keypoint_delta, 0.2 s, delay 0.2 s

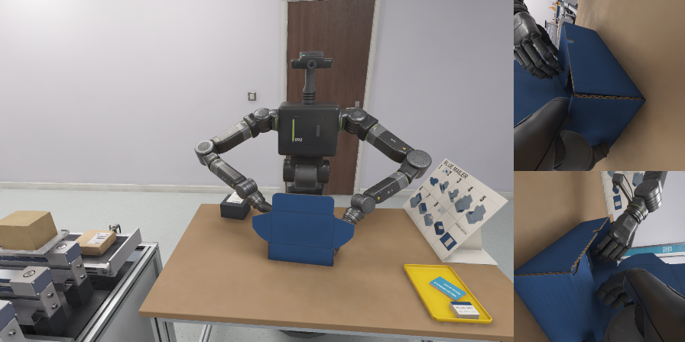R 57 647 926, 4 76 -65, 99 -11 -7, 60, tips 15 10 124, 21 86 126, 4 83 125, -13 84 122, -27 86 109. L 276 703 886, -11 80 -59, 99 4 -13, 4, tips 16 -45 123, 21 -64 124, 3 -65 124, -13 -67 121, -27 -67 109. Base. Camera 727, -1 37 93, 100 3 0

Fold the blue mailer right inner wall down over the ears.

R508514499485503519465513505t500505500i500497500m500495500r500495500l500494500 L502510502495497497504497496t504473486i500508498m500506498r501503499l500502500 B500500500
